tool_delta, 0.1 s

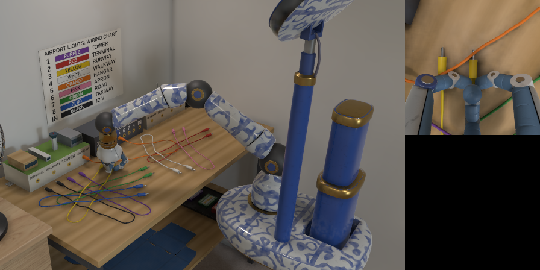R -303 960 1520, -2 95 31, 80 20 -57, 13, tips 0 -10 132, 11 7 131, 17 -10 95. Base. Camera 960, 2 46 89, 100 -4 0

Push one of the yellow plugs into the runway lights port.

R500500500500500500494t500506497i497498499m500500500 B500500500
